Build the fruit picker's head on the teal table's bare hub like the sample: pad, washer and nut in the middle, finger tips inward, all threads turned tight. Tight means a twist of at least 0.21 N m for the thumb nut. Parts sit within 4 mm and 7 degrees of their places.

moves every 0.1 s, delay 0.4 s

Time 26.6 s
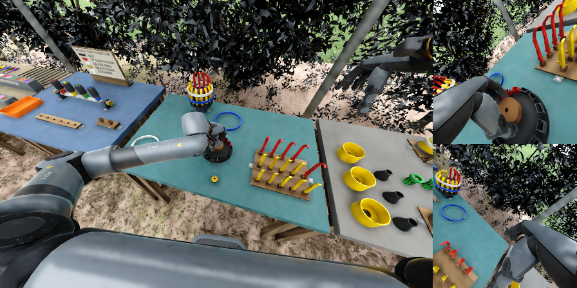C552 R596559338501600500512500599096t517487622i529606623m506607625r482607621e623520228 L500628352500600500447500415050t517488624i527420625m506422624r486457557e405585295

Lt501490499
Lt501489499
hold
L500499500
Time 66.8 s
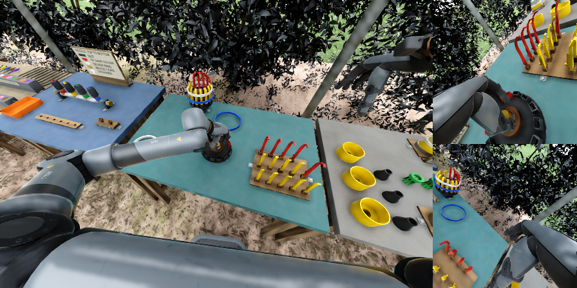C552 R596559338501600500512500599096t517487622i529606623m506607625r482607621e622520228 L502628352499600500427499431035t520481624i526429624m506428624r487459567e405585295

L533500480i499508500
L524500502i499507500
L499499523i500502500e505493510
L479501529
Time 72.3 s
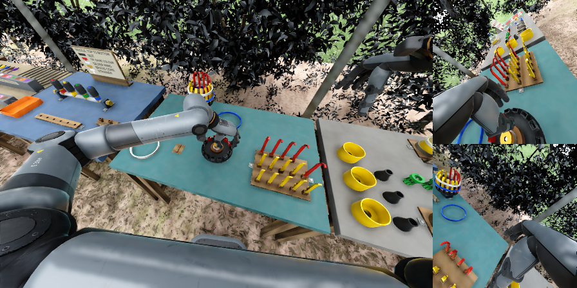C552 R596559338501600500512500599096t517487622i529606623m506607625r482607621e623520228 L513619341500600501402500481033t518477623i526427625m506428624r487460563e407575303

hold
hold
Lt499504501i500495501m500504498
Lt499514502i501484502m500516488
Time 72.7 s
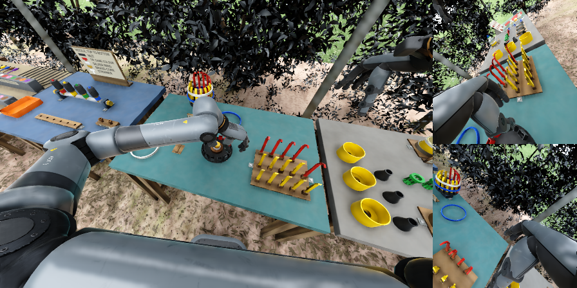C552 R596559338501600500512500599096t517487622i529606623m506607625r482607621e623520228 L519618337500600501402500481034t517478623i526428625m506428624r487460566e410577304

Lt499526501i502477501m500526470
Lt500528499i502473498m500523461
Lt501521497m500511469
Lm500501482
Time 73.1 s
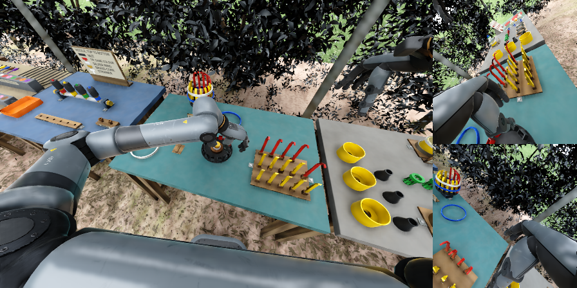C552 R596559338501600500512500599096t517487622i529606623m506607625r482607621e622520228 L518618337500600501402500481034t517479623i526427625m506429624r487460567e410577304

Lm500501491
Lm500501494
Lt500498501i500502501m500501497
Lt499493502i499508501
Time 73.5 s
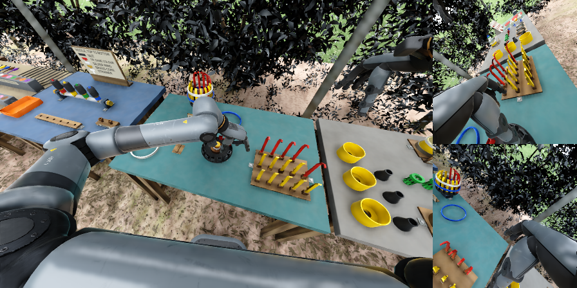C552 R596559338501600500512500599096t517487622i529606623m506607625r482607621e622520228 L518618337500600501402500481064t517508623i529397625m506456585r487460567e410577304

L500499500t500489501i499511500
Lt500488501i499511500
Lt500489500i499510500
Lt500490500i499512500
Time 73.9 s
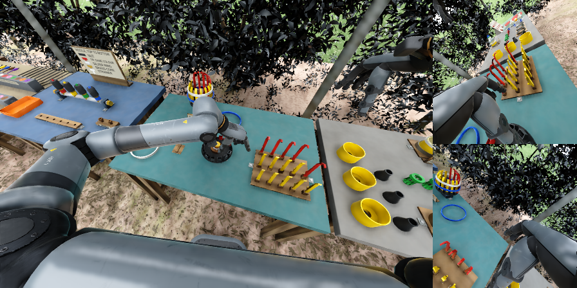C552 R596559338501600500512500599096t517487622i529606623m506607625r482607621e622520228 L518618337500600501402500481069t517512622i529397624m506456575r487460567e410577304

Lt500489500i499511500
Lt500489500i499510500
Lt500490500i499512500
Lt500492500i499512500
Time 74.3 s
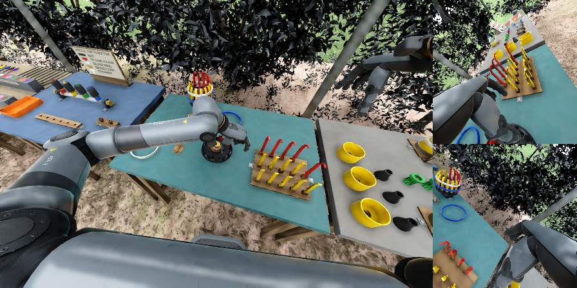C552 R596559338501600500512500599096t517487622i529606623m506607625r482607621e622520228 L518618337500600501402500481048t517498624i527411625m506456575r487460567e410576304

Lt500493500i500506500
Lt500492500i500506500
Lt500497500i500503500
Lt500494498i499511497m500500499r500500499
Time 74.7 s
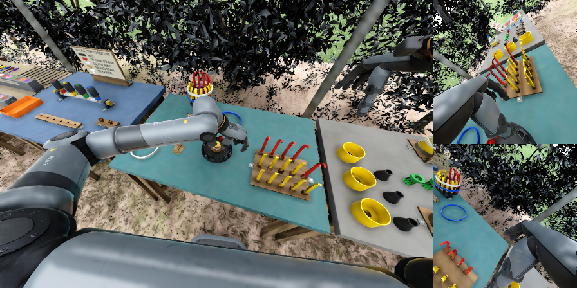C552 R596559338501600500512500599096t517487622i529606623m506607625r482607621e622520228 L518618337500600501402500481029t517486624i526425625m506456575r487460567e410576304

Lt500498500i500501500m500500499r500499500
Lt500497499i500502499r500499500
Lt500488498i499509497m500500498r500500499
Lt499499500i500498500m500500501r500501500
